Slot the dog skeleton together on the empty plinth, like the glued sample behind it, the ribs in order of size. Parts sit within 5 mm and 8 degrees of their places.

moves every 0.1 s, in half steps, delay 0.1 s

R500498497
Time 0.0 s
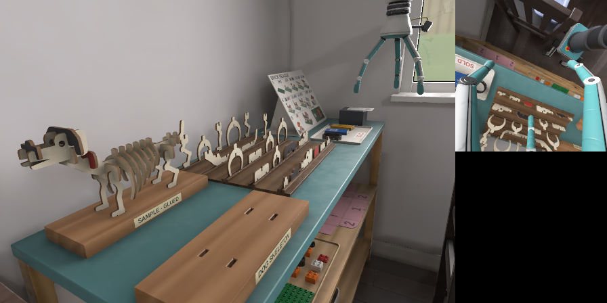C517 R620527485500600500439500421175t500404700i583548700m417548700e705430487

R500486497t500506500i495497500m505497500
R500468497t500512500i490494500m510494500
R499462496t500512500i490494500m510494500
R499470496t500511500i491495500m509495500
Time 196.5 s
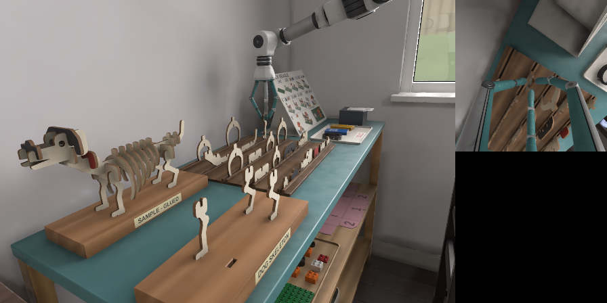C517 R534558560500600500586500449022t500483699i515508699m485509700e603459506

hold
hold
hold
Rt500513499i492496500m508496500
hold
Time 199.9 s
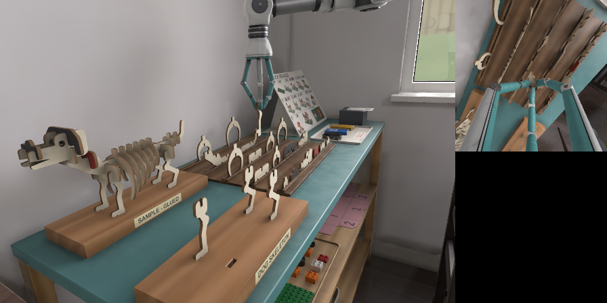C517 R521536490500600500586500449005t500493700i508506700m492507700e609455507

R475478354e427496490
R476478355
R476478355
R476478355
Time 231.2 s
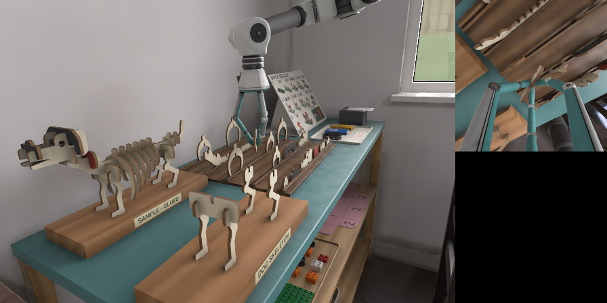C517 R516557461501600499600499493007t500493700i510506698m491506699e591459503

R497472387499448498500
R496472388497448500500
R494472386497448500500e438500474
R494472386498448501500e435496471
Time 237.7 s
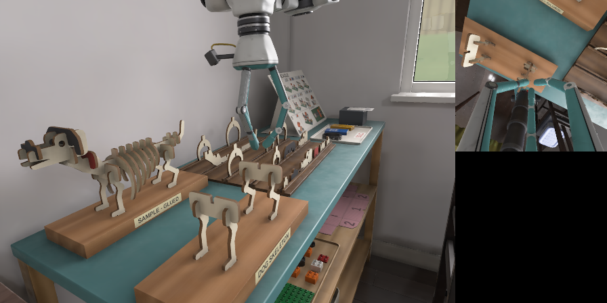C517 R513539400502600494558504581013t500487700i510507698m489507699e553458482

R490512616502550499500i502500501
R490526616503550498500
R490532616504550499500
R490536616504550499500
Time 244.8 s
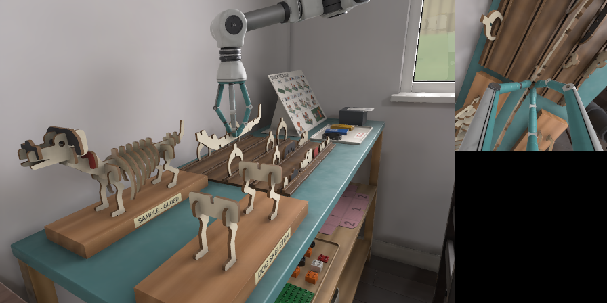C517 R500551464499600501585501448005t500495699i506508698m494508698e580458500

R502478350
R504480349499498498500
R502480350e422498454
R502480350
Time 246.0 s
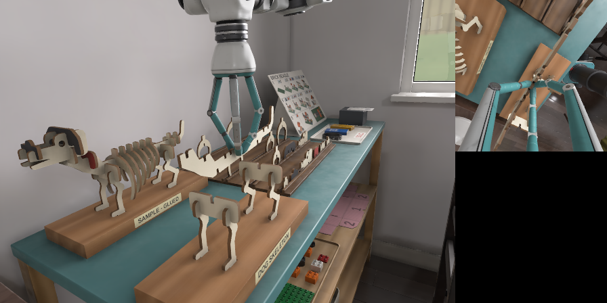C517 R502543394500600500586500449005t500495699i506508698m494508698e543459471

R504502396
R503512425
R503514458
hold
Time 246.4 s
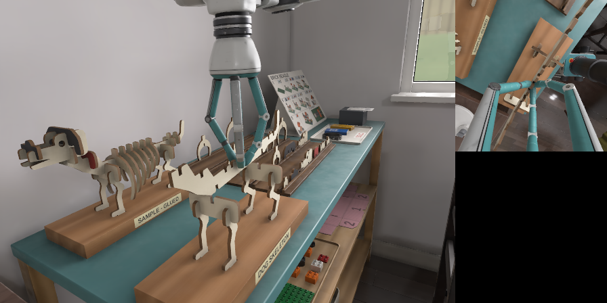C517 R502543376500600501586500449005t500495699i506508698m494508698e534459458

hold
hold
hold
R500496500498500507500
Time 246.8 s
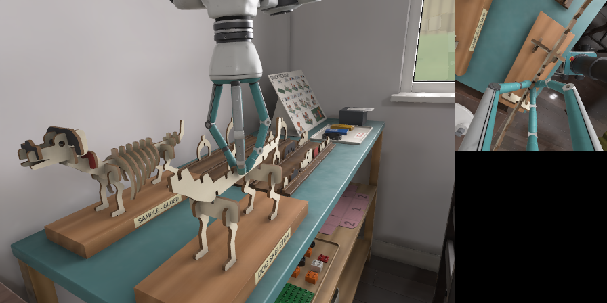C517 R502544374500600500586500448005t500495699i506508698m494508698e533460456

R498496501496500511500
R500496503496500511500
hold
hold
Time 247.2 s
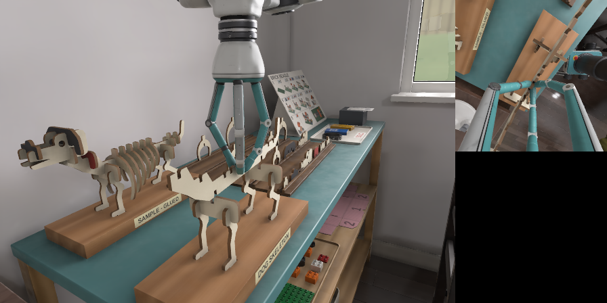C517 R502544374496600498586503449005t500495699i506508698m494508698e534460458

hold
R502498496
hold
hold
R503500498498502501500
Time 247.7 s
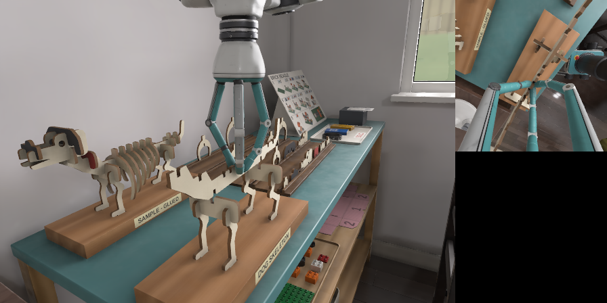C517 R501544374495600498586503448005t500495699i506508698m494508698e535460459

R503500498497502502500
R503502498
R503506498
R503508498
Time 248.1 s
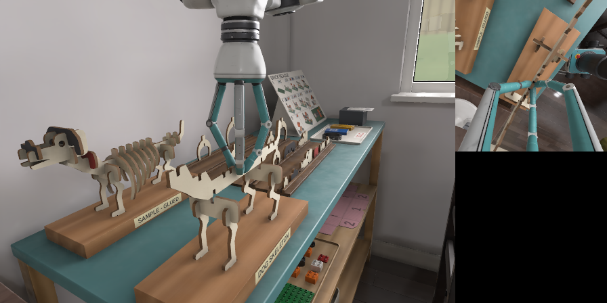C517 R501544374494600496585503448005t500495699i506508698m494508698e535461459

R502510499
R502510499
R502510499
R503512498
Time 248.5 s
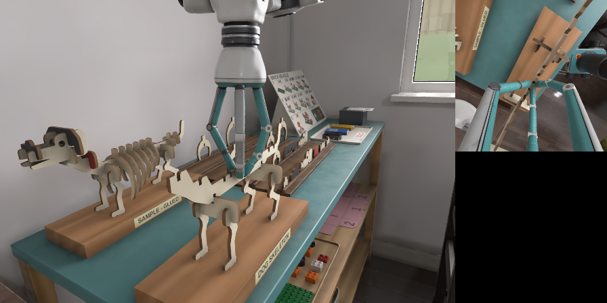C517 R501546374494600496585503448005t500495699i506508698m494508698e535462459

R502514496
R502516496
R502516496t500502500i504496502m495496502
R502516499t500503500i507493503m492493503
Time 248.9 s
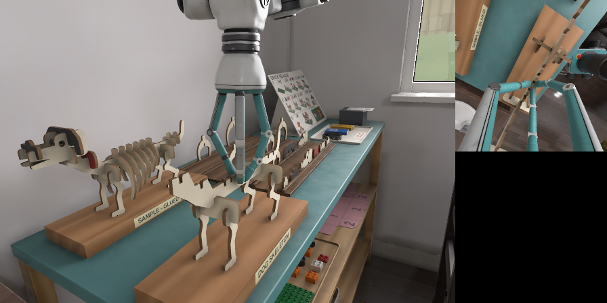C517 R501549374494600496585503448005t500495699i507508698m494508698e535463459

R502516499t500505500i509491504m490490504
Rt500509498i507489502m492489502
R501506502t500514495i502489499m498488498
Rt500518492i495489495m504489494
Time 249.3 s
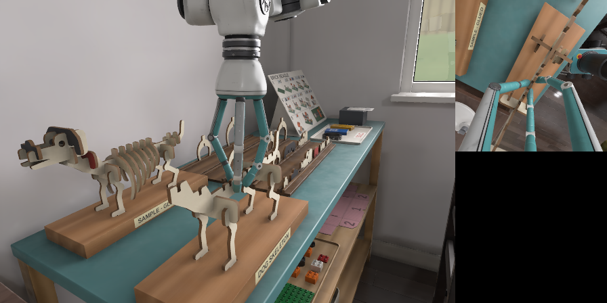C517 R502551374494600496585503448014t500491701i515505703m485506703e535464459

R501500502
hold
Rt500507498i492499497m510499498
R502496499t500509497i488498495m515498497
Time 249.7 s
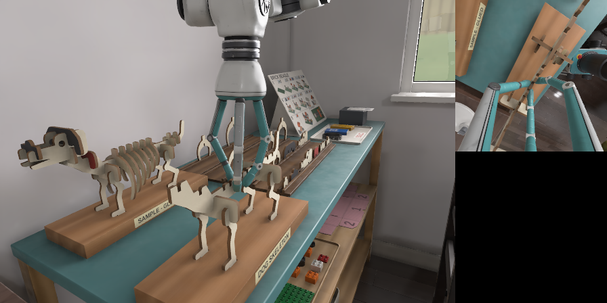C517 R501551374494600496585503448013t500493700i514506701m485507700e536464459

Rt500512496i485496494m519495496
Rt500513495i489493495m514492496
Rt500515494i493489496m506489496
Rt500511495i496492498m503492497
Rt500504498i499497499m501497499
Rt500499500i500501500m500501500
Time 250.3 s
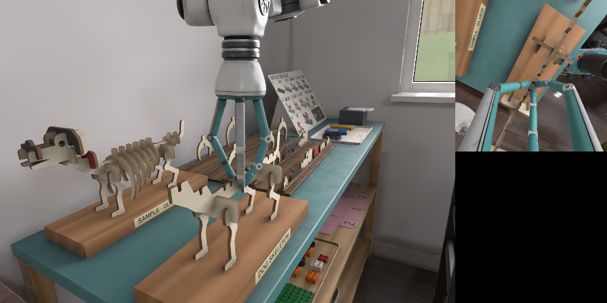C517 R501551374494600496585503448004t500494699i506508698m496509699e536464459

R505498496t500499500i501501500m499501500
R505494496t500498500i502501500m498501500
R505476496t500498500i502501500m498501500
R506450498t500493500i506502500m494502500
R506418505t500490500i508502501m492501500
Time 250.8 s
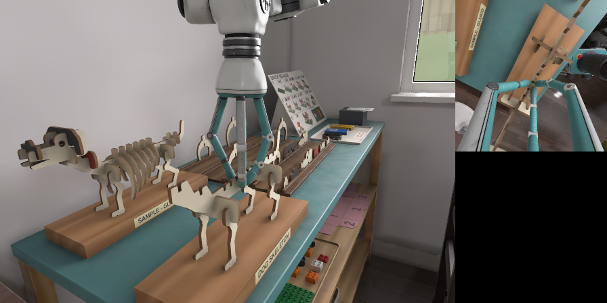C517 R502549374494600496585503448011t500490699i509510698m494510699e535464459

R511394514t500493500i506500501m493499500
R523388538i502498501m496498500
R536394561500500497500e543448563
R551424587m499499500e562462581
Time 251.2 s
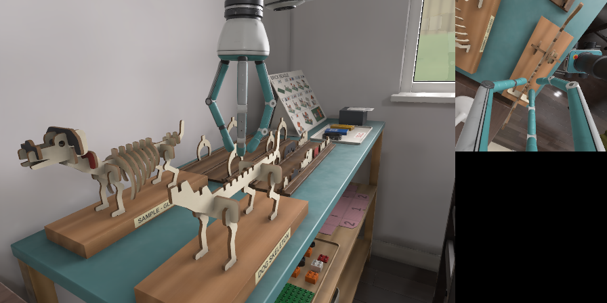C517 R504534378494600496585503448023t500482699i515510699m486509699e537457463

R561456607502500496500i500499500e578478594
R568490619504500495500e593494603
R570510623e603504600
R570522623504498495500e612508598
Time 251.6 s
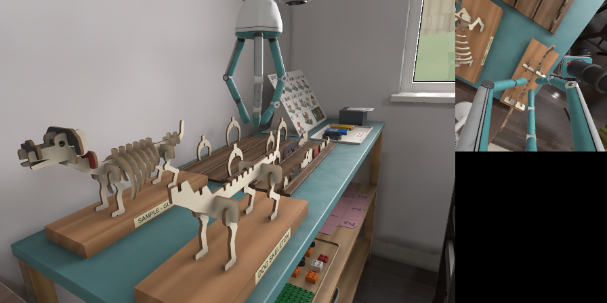C517 R512527395495600497585502448023t500482699i515509700m485509699e548452477

R569526621504498495500
R569536621
R568546617504500495500
R562564606504500495500
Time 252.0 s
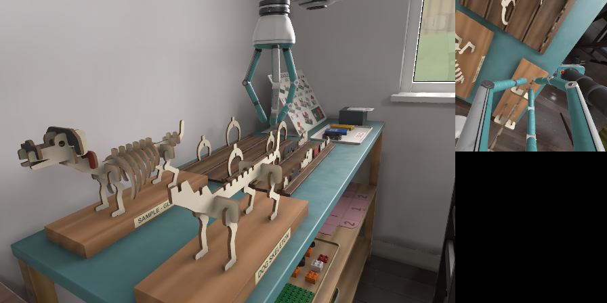C517 R523532415498600498586501448023t500482699i515509700m485509699e565454492

R554584592
R543604573
R533620557
R523624538502500499500e528528507
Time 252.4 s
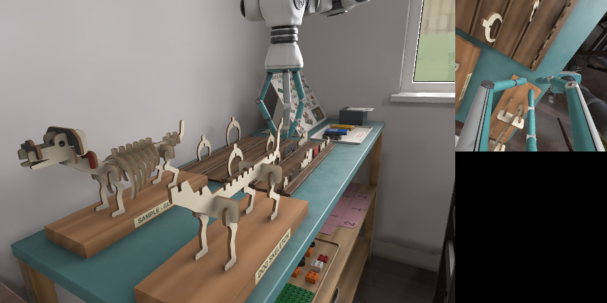C517 R531546430500600499586500448023t500482699i515509700m485509699e581458500

R515622524
R508604511
R505582504
R504550499
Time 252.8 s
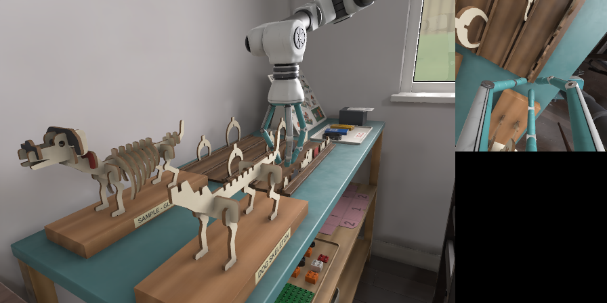C517 R533565434501600500586499448023t500482699i515509700m485509699e584462501

hold
hold
hold
hold
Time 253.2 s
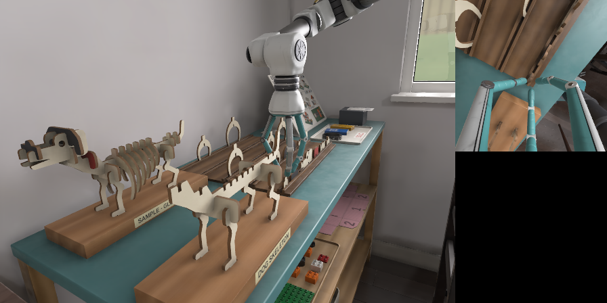C517 R533569434500600500586500448023t500482699i515509700m485509699e583464500

R502506499
R503514500
R503522500
R503526500
R502524499
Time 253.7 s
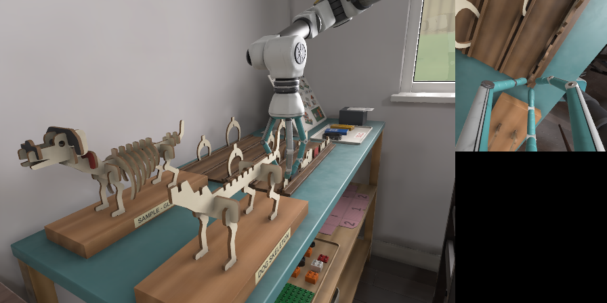C517 R533571434500600500586500448023t500482699i515509700m485509699e583465500

R502520499
hold
hold
hold
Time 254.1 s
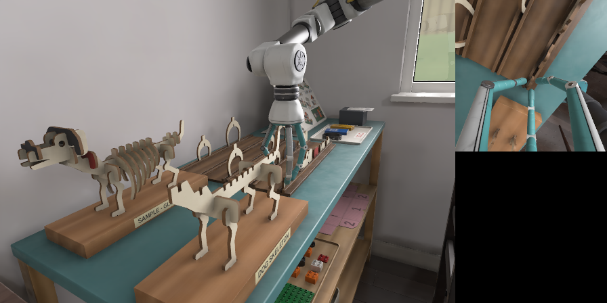C517 R533575435500600500586500448023t500482699i515509700m485509699e582467500

hold
Rt500512500i490494500m509494500
hold
hold
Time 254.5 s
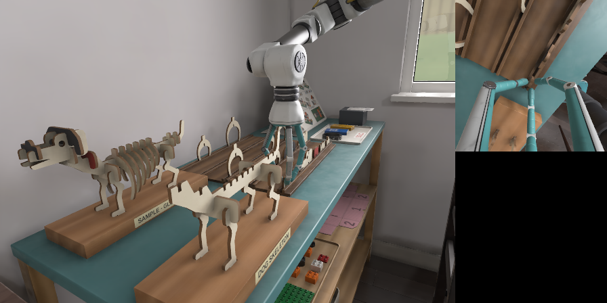C517 R533575435500600500586500448010t500489700i510506700m490506700e582467500

Rt500506499i495496499m506496499
Rt500510498i494494498m507494498
Rt500513497i492492497m509493498
Rt500515495i492491496m509491497
Rt500517494i492489496m508489496
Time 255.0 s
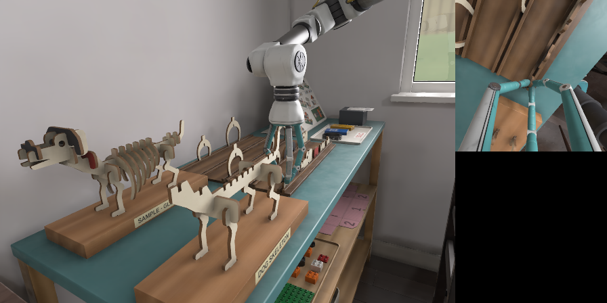C517 R533575435500600500586500448003t500491701i506505700m495505701e582467500

Rt500519491i493487494m507488494
hold
hold
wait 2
R502476496
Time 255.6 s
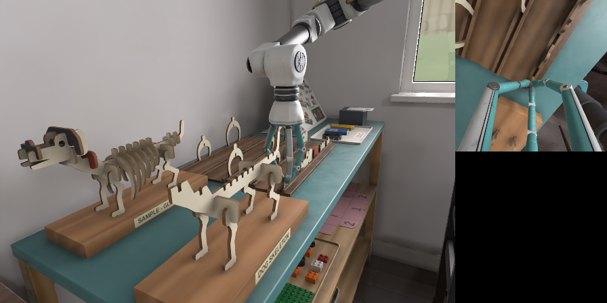C517 R533575435500600500586500448002t500492700i505505699m495505700e582467500

R502450496
R499416496500498500500
R500392493500496500500e521462512
R495380486500484500500
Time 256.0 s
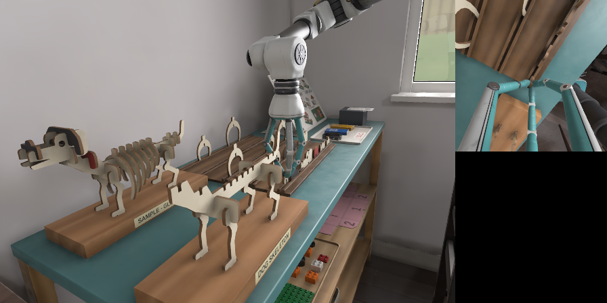C517 R533570435500600500586500448002t500492699i506505699m495505699e583465500

R493380478502472499500
R491394472502460499500
R489410468502454499500
R489428468500452500500
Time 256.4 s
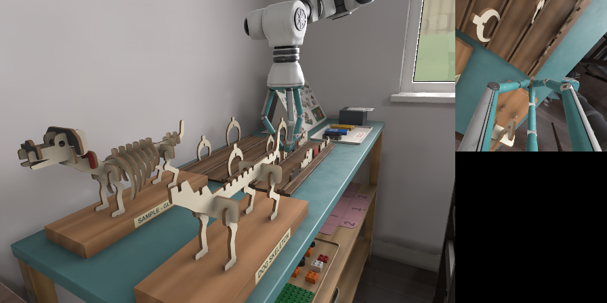C517 R532551432500600500591500459002t500492699i506505699m495505699e584459501

R489438468500452500500
R487448467500450500500
R487452467500450500500
R487458467500450500500
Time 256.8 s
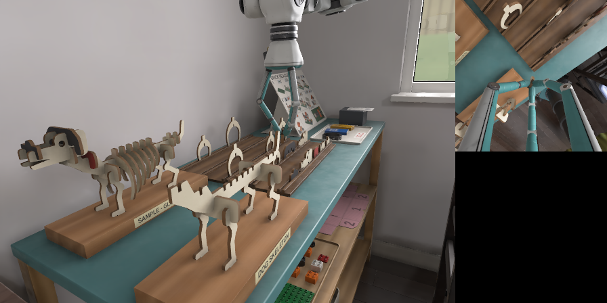C517 R530541427500600500599500485002t500492699i506505699m495505699e579457499

R489460468500452500500e477484490
R489464468500452500500e474484489
R487464467500450500500e472482486
R490468467499450498500
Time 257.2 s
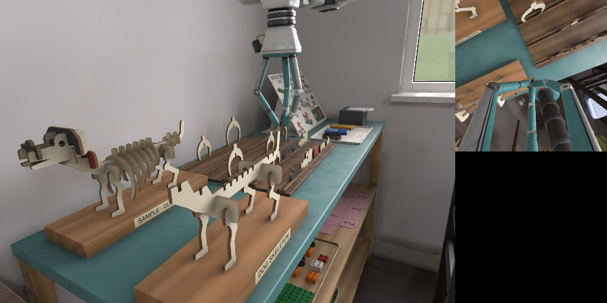C517 R528535423500600500599500512002t500492699i506505699m495505699e574454497

R487468467500450500500
R489472468500452500500
R487476467500452500500
R487478467500452500500
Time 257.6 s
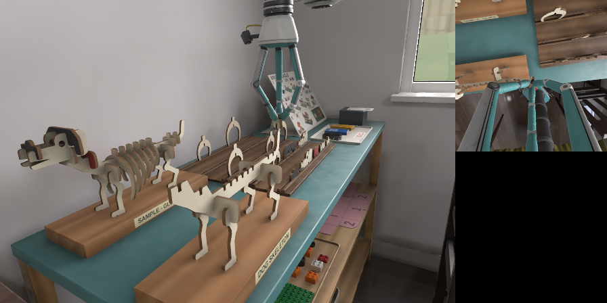C517 R526530418501600500592499538002t500492699i506505699m495505699e569453494

R487482467500450500500
R489486468500450500500
R489490468500450500500
R489498468500450500500
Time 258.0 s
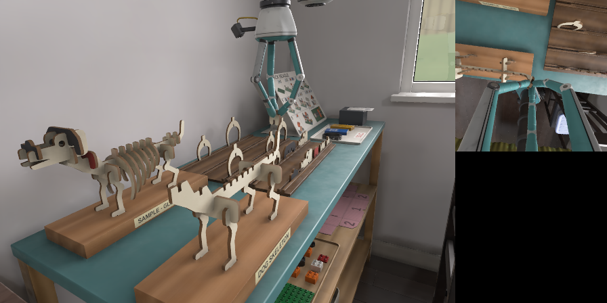C517 R524527413501600500579499562002t500492699i506505699m495505699e564452491

R490510467500452500500
R489532468500458500500
R491552472500466500500
R494562479
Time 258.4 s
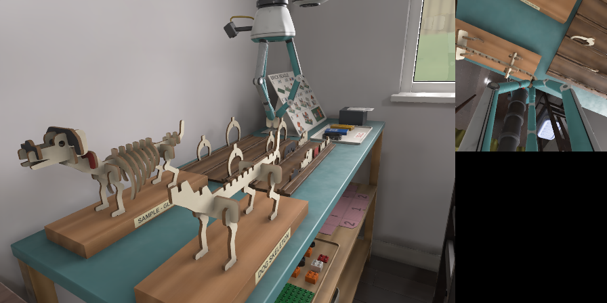C517 R522529408501600500560499580002t500492699i506505699m495505699e559453487

R498562487e496520498
R500544493498496501500e502516499
Re506504505
hold
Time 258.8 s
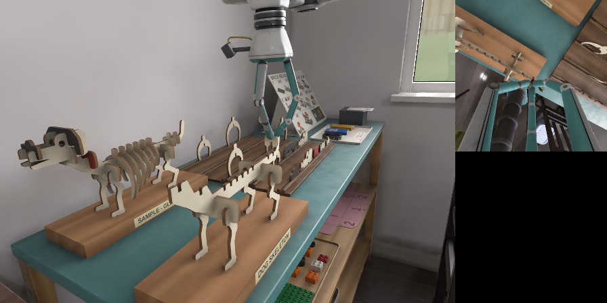C517 R520538406501600500552499585002t500492699i506505699m495505699e556456485

R503500498500500500500
hold
hold
R503498498502500499500
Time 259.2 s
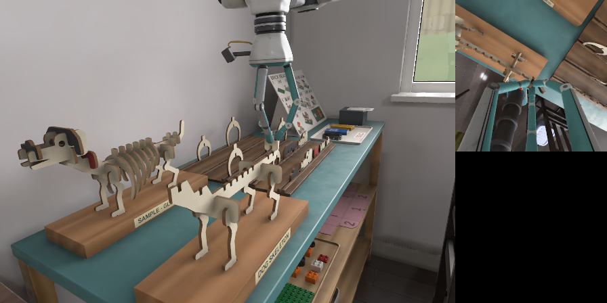C517 R521540406501600500552499585002t500492699i506505699m495505699e556456485

R502500499503500498500
R500504497
R500506497
R502510496
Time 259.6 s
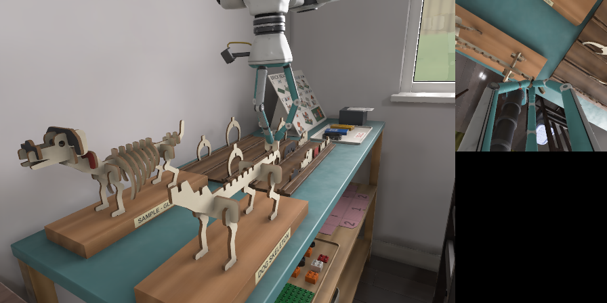C517 R520540406502600501552498585002t500492699i506505699m495505699e556456485

R503510498
R503508498
R502506499
hold
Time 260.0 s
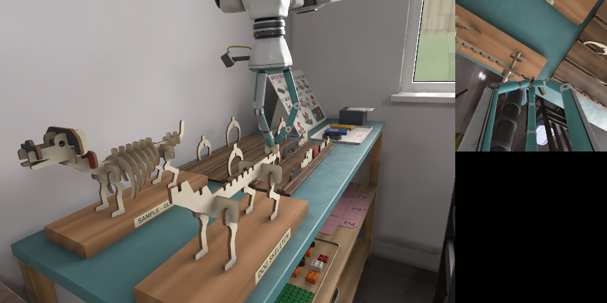C517 R521542406502600501552498585002t500492699i506505699m495505699e555457484

R503498498
hold
hold
hold
hold
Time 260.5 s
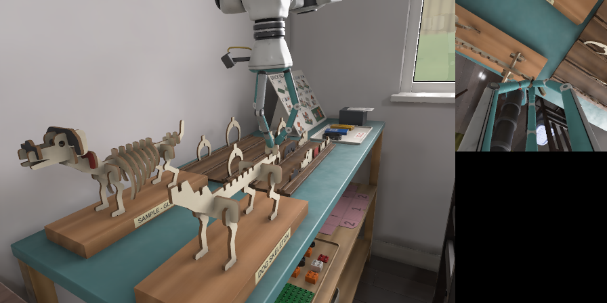C517 R521542406502600501552498585002t500492699i506505699m495505699e555457484

R502502499
R502504499
hold
hold
hold
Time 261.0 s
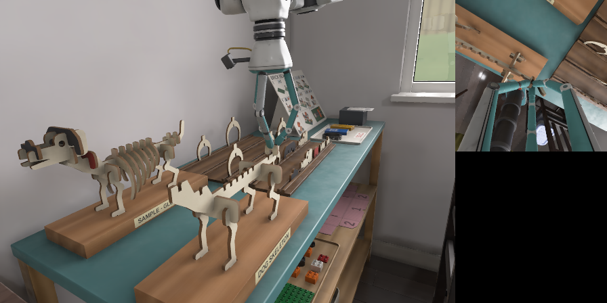C517 R521542406502600501552498585002t500492699i505505699m495505699e556457484

hold
hold
Rt500501500i500499500m500499500
R502496496t500500501i500500501m500500501
R502478499t500499500i501500500m499500500
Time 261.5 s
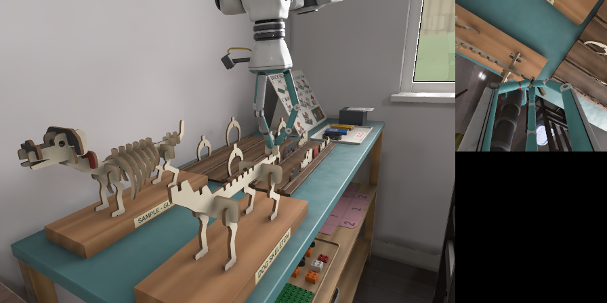C517 R521542406502600501552498585003t500491700i506505699m495506699e556457484

R502458503t500499499i501500499m499500499
R506440531500506500500t500499499i502500499m498500499
R513438563500514500500t500499500i503501500m497501500
R519460598500526500500t500493499i507503500m492504500
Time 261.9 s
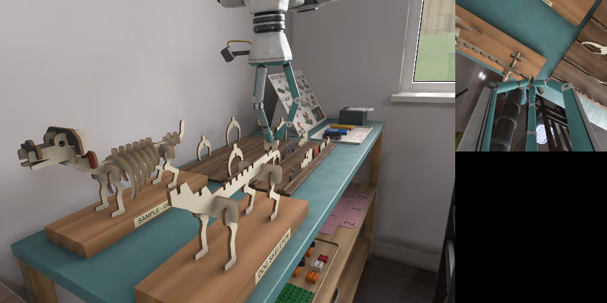C517 R521538407502600501552498585007t500488700i507506699m494506699e557456485

R528490619500536500500t500494500m492503500
R532514631500542500500i505502500
R534526635502546499500m498500500e631502564
R540530635503546500500
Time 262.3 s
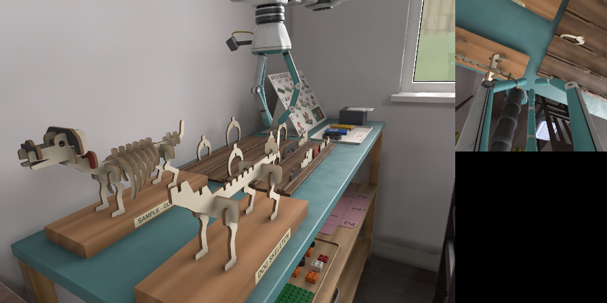C517 R523534424502600500566498575022t500482700i514509699m485509699e573455496

R545532632503546500500
R549534631501546502500
R553534630501548502500
R558534629501548502500
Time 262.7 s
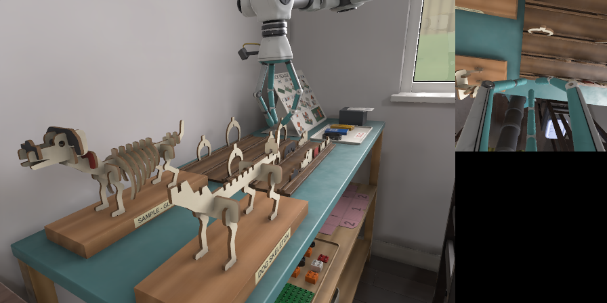C517 R529540446502600500583498556023t500482700i515509699m485509699e593455504

R561532627503548500500
R567532625503548500500
R570532623503548500500
R576532620501548502500
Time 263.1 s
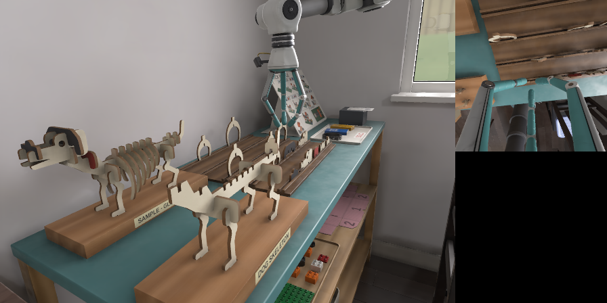C517 R538545467502600500595498533023t500482700i515509699m485509699e613455508

R579532618501548502500e614492492
R582532616501548502500e609494488
R584534612501548502500
R589532608501546502500
